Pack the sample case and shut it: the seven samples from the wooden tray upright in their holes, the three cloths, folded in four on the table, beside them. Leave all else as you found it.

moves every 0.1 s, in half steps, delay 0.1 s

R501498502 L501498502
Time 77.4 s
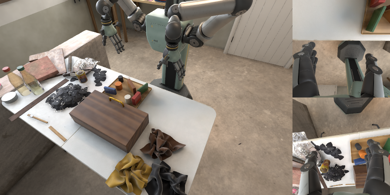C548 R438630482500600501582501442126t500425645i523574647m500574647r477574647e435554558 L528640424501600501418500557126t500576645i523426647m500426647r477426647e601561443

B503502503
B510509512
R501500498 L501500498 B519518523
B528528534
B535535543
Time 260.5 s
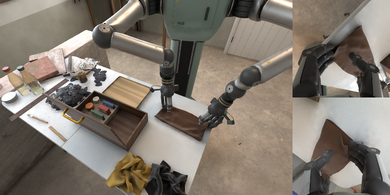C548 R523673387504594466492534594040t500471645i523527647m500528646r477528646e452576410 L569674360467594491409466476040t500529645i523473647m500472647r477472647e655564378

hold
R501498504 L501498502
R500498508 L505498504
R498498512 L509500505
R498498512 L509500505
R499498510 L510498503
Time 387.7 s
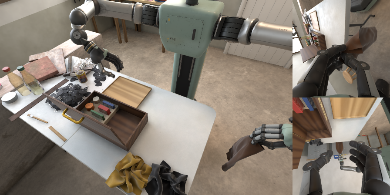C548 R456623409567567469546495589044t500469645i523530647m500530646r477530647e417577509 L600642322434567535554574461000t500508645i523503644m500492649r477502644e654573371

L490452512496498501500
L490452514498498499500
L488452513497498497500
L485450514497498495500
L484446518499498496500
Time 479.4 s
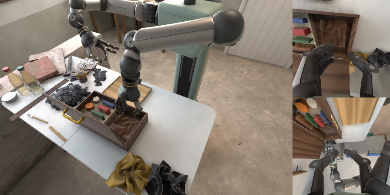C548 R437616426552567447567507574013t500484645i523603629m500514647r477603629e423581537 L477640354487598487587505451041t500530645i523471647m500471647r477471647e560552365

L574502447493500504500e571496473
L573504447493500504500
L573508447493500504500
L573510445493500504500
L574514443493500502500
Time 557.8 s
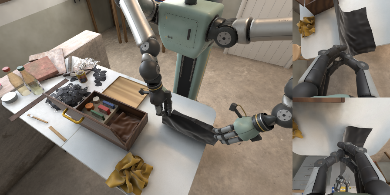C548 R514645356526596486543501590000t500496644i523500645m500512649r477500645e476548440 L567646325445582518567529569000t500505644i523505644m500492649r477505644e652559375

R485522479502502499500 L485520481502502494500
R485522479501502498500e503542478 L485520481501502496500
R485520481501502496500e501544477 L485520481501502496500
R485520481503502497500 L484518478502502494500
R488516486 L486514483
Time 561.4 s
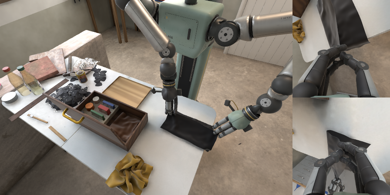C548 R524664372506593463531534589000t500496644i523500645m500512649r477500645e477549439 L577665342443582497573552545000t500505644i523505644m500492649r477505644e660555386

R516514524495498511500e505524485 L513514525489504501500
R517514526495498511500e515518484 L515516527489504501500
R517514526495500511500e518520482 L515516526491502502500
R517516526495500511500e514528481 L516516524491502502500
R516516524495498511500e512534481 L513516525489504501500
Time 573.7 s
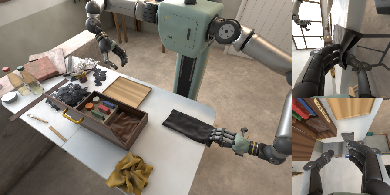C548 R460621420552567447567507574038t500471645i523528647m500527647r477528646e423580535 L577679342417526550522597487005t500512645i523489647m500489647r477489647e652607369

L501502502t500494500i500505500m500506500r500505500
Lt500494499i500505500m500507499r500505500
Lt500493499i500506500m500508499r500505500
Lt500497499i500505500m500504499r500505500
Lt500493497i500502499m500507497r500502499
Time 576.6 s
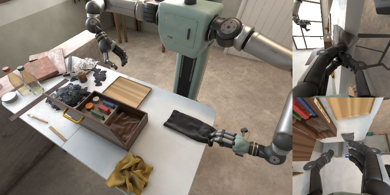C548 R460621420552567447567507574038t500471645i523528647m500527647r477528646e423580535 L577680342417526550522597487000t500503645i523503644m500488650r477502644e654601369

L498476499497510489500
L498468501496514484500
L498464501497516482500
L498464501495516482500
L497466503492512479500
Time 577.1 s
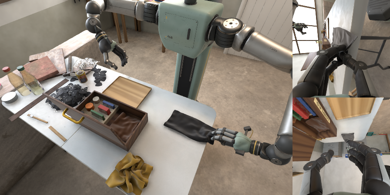C548 R460621420552567447567507574038t500471645i523528647m500527647r477528646e423580535 L577674342426536557532593482000t500503645i523503644m500488650r477502644e648598365

L497464503490510478500
L499464504487508479500
L497464503487506479500
L497466503487506479500
L497464503487508479500
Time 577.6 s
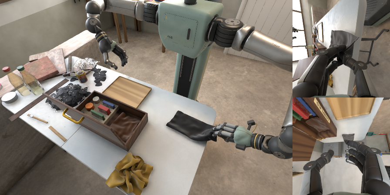C548 R460621420552567447567507574038t500471645i523528647m500527647r477528646e423580535 L577665342440555558548583471000t500503645i523503644m500488650r477502644e648593364

L496468505487506479500e498478499
L496472505489506482500e497470495
L497470503488504484500e496470499
L496468505485500481500e509472505
L496466505481498480500e510470509
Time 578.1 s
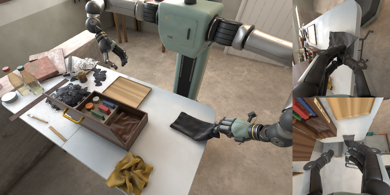C548 R460621420552567447567507574038t500471645i523528647m500527647r477528646e423580535 L576657342454571554559569459000t500502645i523503644m500487650r477502644e649587365

L496464507479498479500e508466509
L494462506481498480500e505464506
L492464506481498480500e499458504
L494470506482498482500e495460503
L496474505486498485500e497466503
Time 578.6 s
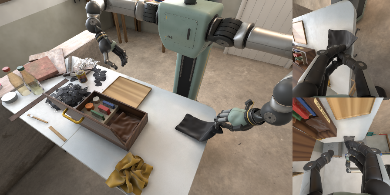C548 R460621420552567447567507574038t500471645i523528647m500527647r477528646e423580535 L575649343469587539572548450000t500502644i523503644m500487650r477502644e650579367

Re500494500 L498484506492498491500e496478501
L499492504
hold
hold
hold
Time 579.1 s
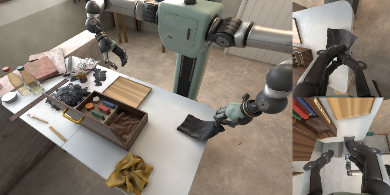C548 R460621420552567447567507574038t500471645i523528647m500527647r477528646e423580536 L575646343475591532576539448000t500502644i523503644m500487650r477502644e650574367

hold
L496500505495500496500
L491502508488500492500
L487502515483500488500e491494495
L482504519481500486500e486490492
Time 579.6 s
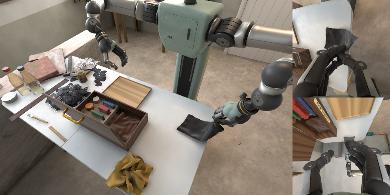C548 R460621420552567447567507574038t500471645i523528647m500527647r477528646e423580536 L573646344478594527577533446000t500502644i523503644m500487650r477502644e649574367

L481508521480502483500
L482508519478502483500
L480508519477500485500
L480510519477500485500
L482512519480502483500
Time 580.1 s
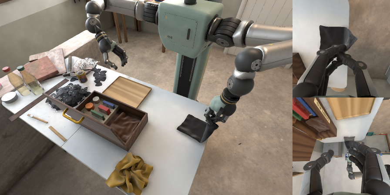C548 R460621420552567447567507574038t500471645i523528647m500527647r477528646e423580536 L568649349494599508580510441000t500502644i523503644m500487650r477502644e643568365

L480512519483502480500
L480514519483500480500
L478516518483500480500e407448484
L480516519484500478500e397446490
L480516519484500478500e390456492
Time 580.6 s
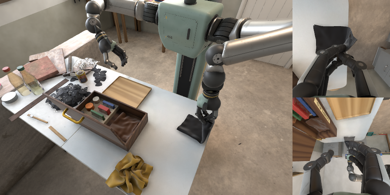C548 R460621420552567447567507574038t500471645i523528647m500527647r477528646e423580536 L563653353513599491579484440000t500501644i523503644m500487650r477502644e624555360

L480518519485500481500e389470495
L480520519485500481500
L482520518483500480500
L482520518483500480500e377492513
L480520517485498481500e382496518
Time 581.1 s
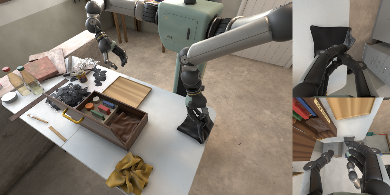C548 R460621420552567447567507574038t500471645i523528647m500527647r477528646e423580536 L557658357532592476573460444000t500501644i523503644m500487650r477502644e594547359

L480520517486498483500e389498527
L483520516488500484500e398498532
L485520516490502484500e405510532
L485520516490500486500e417522527
L485522516490500486500e414522535
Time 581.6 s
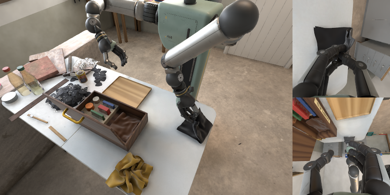C548 R459621420552567447567507574038t500471645i523528647m500527647r477528646e423580536 L552664361546582466565443450000t500501644i523503644m500487650r477502644e565547366

L483522514490500486500e413518545
L485522514490500486500e420526543
L485522514490500486500e430536537
L487522515490500486500e433534540
L488518511491500489500e444526541
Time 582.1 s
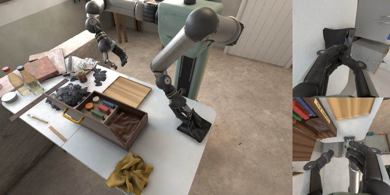C548 R459621420552567447567507574038t500471645i523528647m500527647r477528646e423580536 L547670365556571458557430457000t500501644i523503644m500487650r477502644e543554376

L493512508494500492500e457516537
L499506504497500497500
hold
hold
hold
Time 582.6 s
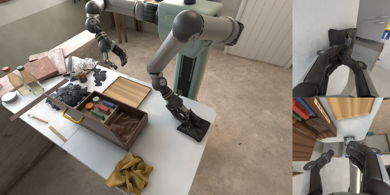C548 R459621420552567447567507574038t500471645i523528647m500527647r477528646e423579536 L546672366560567455553425460000t500501644i523503644m500487650r477502644e534558383

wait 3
L502498499
hold
L502500499
hold
hold
Lt500492496i500499500m500516494
Lt500504500i500488503m500505497r500489503
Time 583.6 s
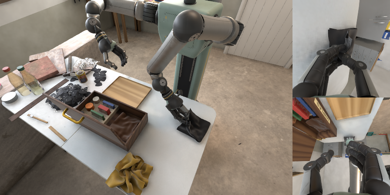C548 R459621420552567447567507574038t500471645i523528647m500527647r477528646e423580536 L546672365559567455553426460000t500501644i523503644m500487650r477502644e534558383

Lt500529504i500465505m500481499r500465505
Lt500549502i500452503m500466497r500451503
Lr500461501
hold
Lt500519497i500479497m500479497r500478497
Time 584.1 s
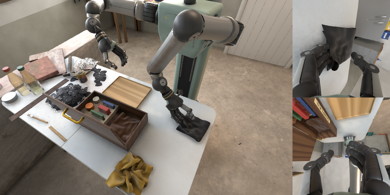C548 R459621420552567447567507574038t500471645i523528647m500527647r477528646e423579536 L546671365560566455553425460060t500541647i523464648m500463648r477464648e534557383

Li500478497m500478497r500478497
Li500477497m500477497r500477496
Li500477498m500478498r500477497
Li500478498m500478498r500477497
Li500477497m500477497r500478497
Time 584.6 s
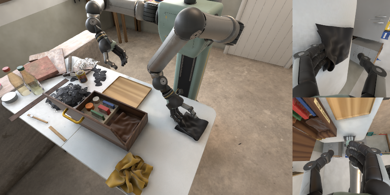C548 R460621420552567447567507574038t500471645i523528647m500527647r477528646e423579535 L546670365559567455553425460082t500554645i523454646m500454646r477454646e535556383

Li500476497m500477497r500477497
Li500475497m500476497r500477497
Li500475497m500476497r500477497
Li500474496m500475496r500476497
Li500474496m500475496r500476497
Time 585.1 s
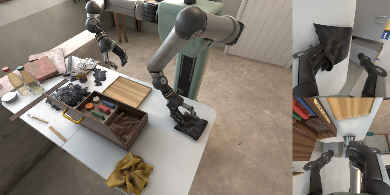C548 R460621420552567447567507574038t500471645i523528647m500527647r477528646e423579535 L546669365559567455554426460086t500555645i523451646m500451646r477450646e535556382

Li500474496m500475496r500476497
Li500473495m500474496r500475496
Li500473495r500475496
Li500473494m500474495
Li500473495r500475496
Li500472494m500474495
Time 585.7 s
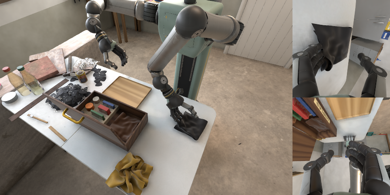C548 R460621420552567447567507574038t500471645i523528647m500527647r477528646e423579535 L546668365559567455554426460088t500555645i523449646m500449647r477448647e536555382

Lm500474495
Li500472494m500474495r500475495
L501524504m500474495r500474495
L501522502i500472494m500473494
L501522504r500475494
L498520506m500475494
L496520507
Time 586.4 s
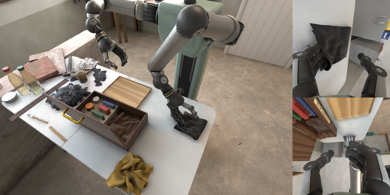C548 R460621420552567447567507574038t500471645i523528647m500527647r477528646e423579535 L547668365559567455554426460091t500555645i523446647m500446647r477446647e536554382

L496518507
L495518509i500477494m500479495r500480495
L495516509m500481495r500482495
L495514511i500480495m500482496r500484496
L495514511i500482496m500484496r500486497
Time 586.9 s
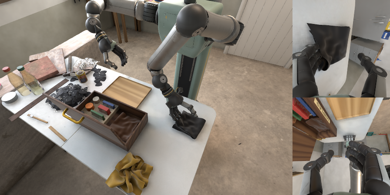C548 R459621420552567447567507574038t500471645i523528647m500527647r477528646e423579535 L545667365559567455554426460096t500554645i523441646m500441646r477441646e536554383

L493512510i500484496m500487497r500488497
L493510508i500486497m500489497r500491498
L496508507i500488497m500491498r500493498
L496506507i500490498m500493498r500495499
L495506509i500492498m500495499r500497500
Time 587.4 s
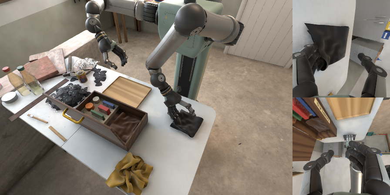C548 R459621420552567447567507574038t500471645i523528647m500527647r477528646e423580535 L543667367559568456554426459099t500555645i523438646m500438645r477438645e535554384

L495502509i500495499m500497500r500499501
L498496506i500497499m500499500r500501501
L501488502i500499500m500502501r500503501
L504482499503500503500i500503501m500506501r500507501
L505480497508500509500i500509501m500509501r500508500
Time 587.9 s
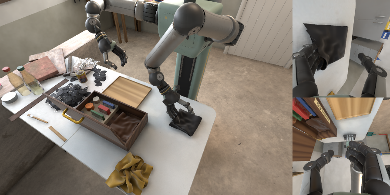C548 R459621420552567447567507574038t500471645i523528647m500527647r477528646e423580536 L542665368559567455553426459101t500555645i523435645m500436645r477438646e534553385

L507480496509500513500i500510501m500508500r500507500
L507482496509500513500i500508501m500506500
L507484498509500511500
L507482498509500511500
R502500501 L510478495509500513500i500501500
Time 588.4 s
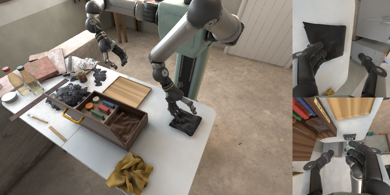C548 R459621420552567447567507574038t500471645i523528647m500527647r477528646e423579536 L543661368552576461560435454091t500555645i523446646m500446646r477446646e545545380

L515476492509500513500
L518474489509500513500e561468485
L518474489509500511500
L516474488509500511500
L516476488509500511500
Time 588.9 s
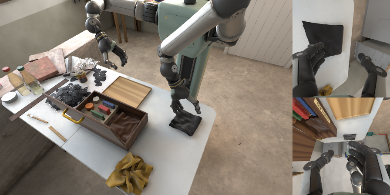C548 R459621420552567447567507574038t500471645i523528647m500527647r477528646e423580536 L546654366543584468567446449090t500555645i523447647m500447646r477446646e562536375

L518478489509500511500
L516478490509500511500
L510486495506500508500
hold
hold
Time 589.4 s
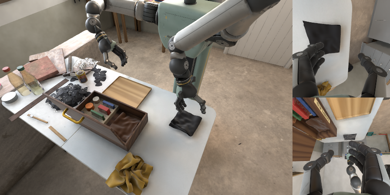C548 R460621420552567447567507574038t500471645i523528647m500527647r477528646e423580536 L549649363534591474572457445090t500555645i523447647m500447646r477446646e578532372

hold
L507504498503500503500
L512510495506500508500e533518474
L516516490507498512500e553532462
L519520487510498514500e562536460
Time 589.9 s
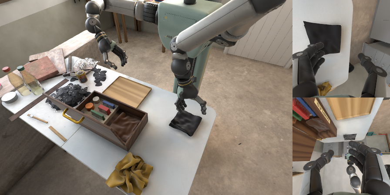C548 R459621420552567447567507574038t500471645i523528647m500527647r477528646e423580536 L550650363532592476573461444090t500555645i523447647m500447646r477446646e582533370

L519522485510500514500e570540461
L519522485510500516500e574546464
L521522487510500516500e574546470
L519522487510500516500e572548476
L519524487510500514500e570556477
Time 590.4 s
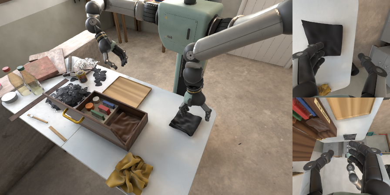C548 R459621420552567447567507574038t500471645i523528647m500527647r477528646e423580536 L554656359519597486578476442090t500555645i523447647m500447646r477446646e602544360

L519524487510500514500e570554484
L518522489510498516500e570554490
L516524490510498516500e567560491
L513526491510500514500e556562494
L511526491509500511500e549558496
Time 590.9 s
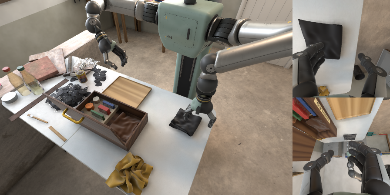C548 R460621420552567447567507574038t500471645i523528647m500527647r477528646e423580536 L558663356505600496581493441090t500555645i523447647m500447646r477446646e621560357

L508528494
L504528499
L499528502e492520491
L499528502e497528491
L502524501
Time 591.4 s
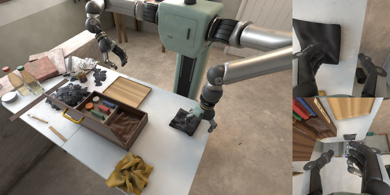C548 R460621420552567447567507574038t500471645i523528647m500527647r477528646e423580536 L560671355501600500581500441090t500555645i523447647m500447646r477446646e627570355

L502516501
L501508502
hold
hold
hold
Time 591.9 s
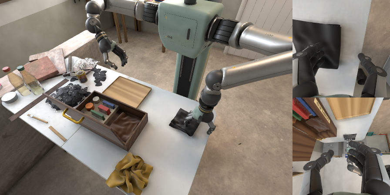C548 R460621420552567447567507574038t500471645i523528647m500527647r477528646e423580536 L560675355501600500581500441090t500555645i523447647m500447646r477446646e627573354

hold
L502500501
hold
L502502501
L504502499
L507500496
L512498495500498500500
L514498494
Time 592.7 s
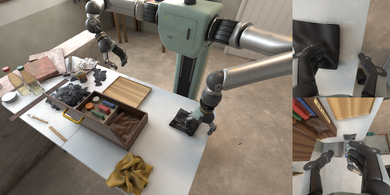C548 R460621420552567447567507574038t500471645i523528647m500527647r477528646e423580536 L561676354501600500581500441090t500555645i523447647m500447646r477446646e627573355

L515498492499498502500
L517500491
L517500491500498500500
L512498495
hold
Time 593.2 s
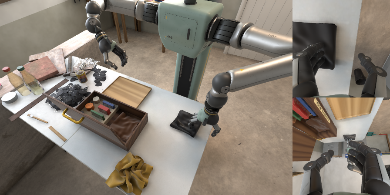C548 R460621420552567447567507574038t500471645i523528647m500527647r477528646e423580536 L565676352500600500582500443090t500555645i523447647m500447646r477446646e632575356

hold
hold
L497500503
L492500506
L489498507500502500500
L489498509
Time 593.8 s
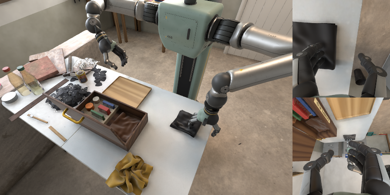C548 R460621420552567447567507574038t500471645i523528647m500527647r477528646e423580536 L564676352500600500582500443090t500555645i523447647m500447646r477446646e632575356

L489498509
L489498509500502500500
L491498508
L494500506
hold
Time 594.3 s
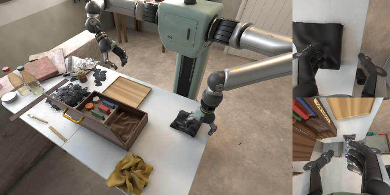C548 R460621420552567447567507574038t500471645i523528647m500527647r477528646e423580536 L561676354500600500581500441090t500555645i523447647m500447646r477446646e628574355

L499502502
hold
L501502502
hold
hold
